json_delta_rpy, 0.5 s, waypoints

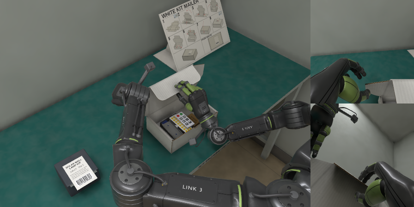R 599 6 199, 100 1 -9, 9 1 100, 29, tips 15 25 124, 23 69 125, 6 69 126, -10 40 66, -21 39 59. L 651 184 225, 16 -48 -86, -94 -33 1, 34, tips 15 -22 125, 24 -71 125, 6 -71 125, -10 -40 67, -22 -39 60. Base. Camera -11 595 989, 55 -43 -71, -61 -79 0

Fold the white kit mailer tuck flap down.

{"right": {"position": {"x": -56.4, "y": -54.2, "z": 33.3}, "rotation": {"roll": 3.2, "pitch": 11.4, "yaw": 0.6}, "grip": 0.33, "thumb": {"thumb_x": 0.0, "thumb_y": -2.9, "thumb_z": 0.0}, "index": {"index_x": 1.2, "index_y": -0.5, "index_z": -0.2}, "middle": {"middle_x": 0.5, "middle_y": 0.5, "middle_z": -1.0}, "ring": {"ring_x": 0.0, "ring_y": 0.0, "ring_z": -0.2}, "little": {"little_x": 0.5, "little_y": 0.3, "little_z": 0.1}}, "left": {"position": {"x": -0.1, "y": -0.6, "z": 0.2}, "thumb": {"thumb_x": 0.1, "thumb_y": 0.2, "thumb_z": -0.7}, "index": {"index_x": 0.7, "index_y": -0.6, "index_z": 0.0}, "middle": {"middle_x": 0.0, "middle_y": -0.2, "middle_z": 0.1}, "ring": {"ring_x": 0.0, "ring_y": -0.1, "ring_z": 0.1}, "little": {"little_x": 0.2, "little_y": 0.0, "little_z": 0.1}}}
